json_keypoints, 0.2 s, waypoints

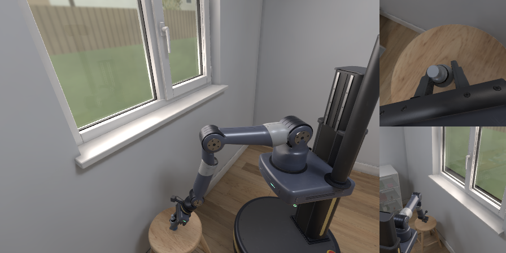R 656 -8 488, 65 -1 -76, -1 -100 0, 35. Camera 569 665 1395, -7 -89 -45, -99 12 -8
{"arm": {"points": [577.9, -7.4, 580.0, 655.8, 19.0, 488.4, 655.3, -35.7, 488.5]}}

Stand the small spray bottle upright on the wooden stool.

{"arm": {"points": [578.3, -7.4, 580.1, 656.2, 29.6, 488.5, 655.5, -46.1, 488.6]}}
